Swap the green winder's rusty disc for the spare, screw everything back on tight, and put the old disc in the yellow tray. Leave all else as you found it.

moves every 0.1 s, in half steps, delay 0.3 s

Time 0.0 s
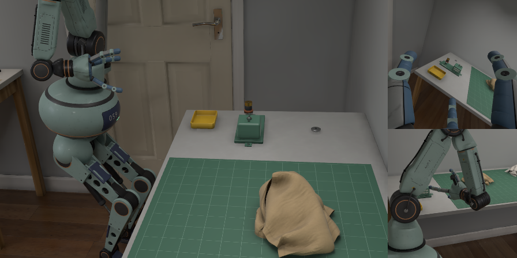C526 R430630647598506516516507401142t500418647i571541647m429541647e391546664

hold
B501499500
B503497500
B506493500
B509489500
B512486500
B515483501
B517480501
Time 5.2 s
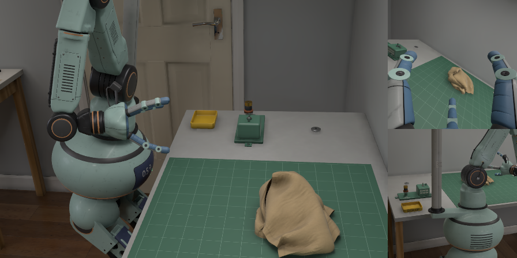C526 R476630533598507517517507402142t500418647i571541647m429541647e436546549

R569522464494504526500t500510499i491495499m509495499
R580530460492504532500t500507499i491495499m509495499
R587536461490504536500t500506500i490495500m510495500
R592542468491504539500t500506500i489494500m511494500
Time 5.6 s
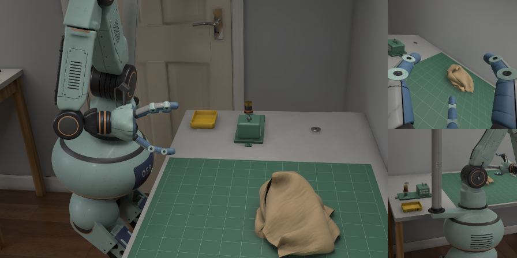C526 R482632529597514517516507402128t500428647i562536647m438536647e441545551

R593546476490504544500t500506500i489494500m511494500
R592546486489504548500t500507500i490494500m510494500
R595546499489504551500t500508500i490494499m510494499
R597544515489502551500t500508500i490494495m510494495
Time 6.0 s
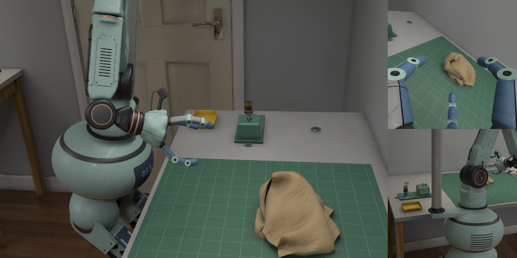C526 R503642520589544513513504401103t500437646i550529647m450529647e454542561

R592538533490502549500t500509500i490494492m510494492
R590530552490502546500t500509500i488493487m512493487
R584520568491502542500t500511497i489494490m511494490
R574514577492502535500t500512493i496498494m504498494
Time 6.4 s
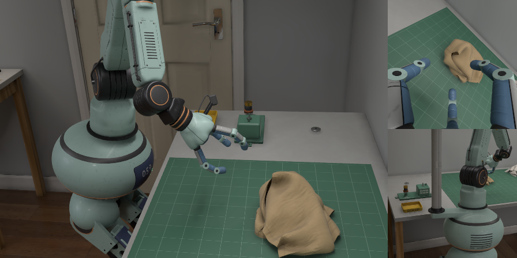C526 R521652521570571509511501401081t500445646i539523645m461523645e461541568

R566508584494502529500t500512490i497498498m503498498
R558506593498502524500t500512489i498499500m502499500
R550506596498502522500t500510495i497498499m503498499
R541504597497502519500t500507500i488493494m512493494
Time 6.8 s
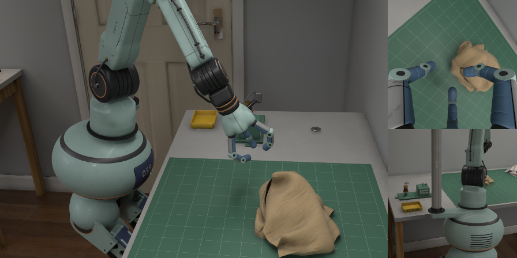C526 R538658534544590503511498401052t500458644i526515633m474515633e468541577

R536502600500500516500t500497502i499499500m501499500
R529504602501500514500t500498497i502501501m498501501
R526502603501502514500t500500496
R521502606500502513500t500503497
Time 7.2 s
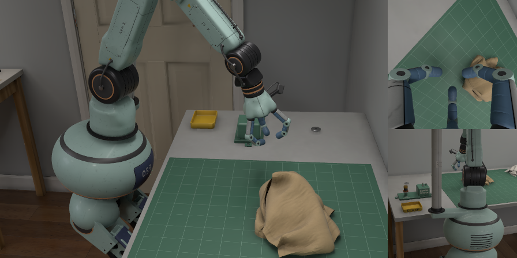C526 R550659558526596499510496401033t500472636i520512630m480512630e474542584

R517504605501500511500t500504499i493496497m507496497
R512504607502500510500t500501500i501500500m500500501
R508504606501500508500i501501501m499501501
R501504605501500508500
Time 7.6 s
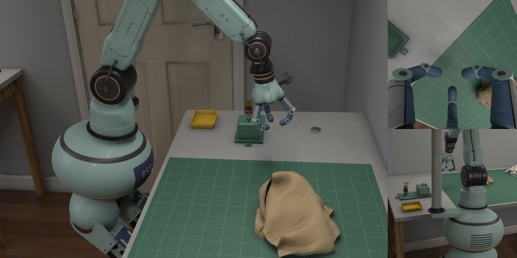C526 R555660580516599498510496401040t500471633i524514632m476514632e479544590

R497504607502500507500i502501501
R492504606502500507500
R491504604502500507500
R487506606503500505500
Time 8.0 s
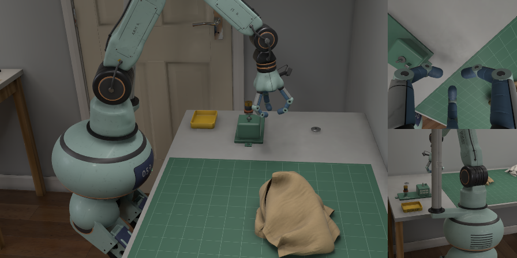C526 R557661601510599498510497401039t500472633i523514632m477514633e482545596

R481508604503500505500
R477506603503500505500
R472508602502500507500
R472508596
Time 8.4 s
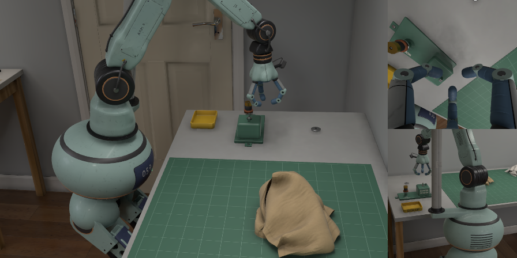C526 R554662624505600498510498401040t500472633i524514633m476514633e485547604

R471506585502500504500
R476504563
R484504541
R493502518
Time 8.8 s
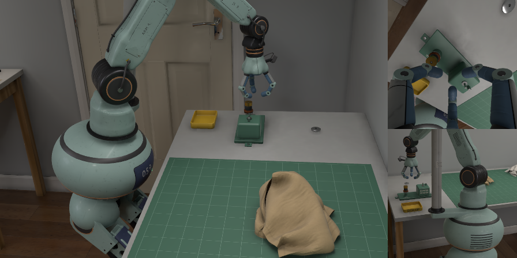C526 R548663649501600499510499401040t500472633i524514633m476514633e487550614

R498500506502500501500
R500500500
hold
R501502498
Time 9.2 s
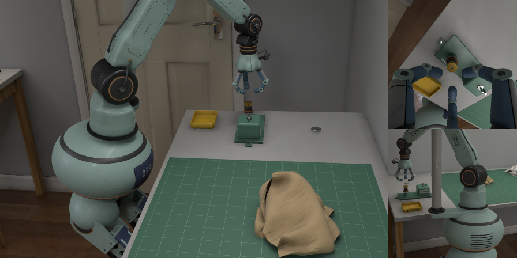C526 R545664657500600499510499401040t500472633i524514633m476514633e487550617

R500514500
R497530500
R498542499
R498548499
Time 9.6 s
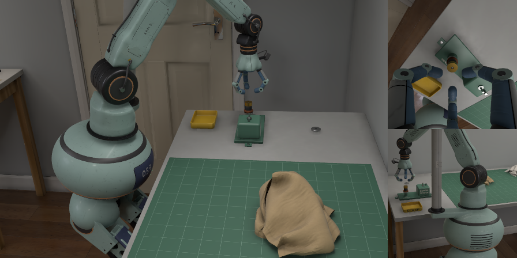C526 R545664656500600500510500401040t500472633i524514633m476514633e488551617

R498542499
R500534500
R500520500
hold
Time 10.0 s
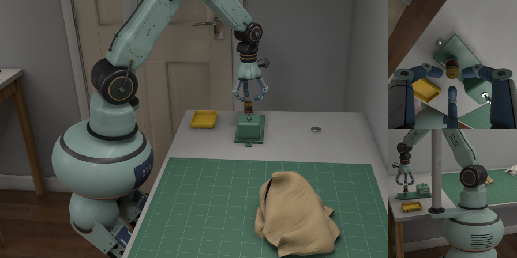C526 R545673656500600500510500401040t500472633i524514633m476514633e491553619

hold
hold
Rt500512500i490494500m510494500
Rt500503499i497498498m503498498
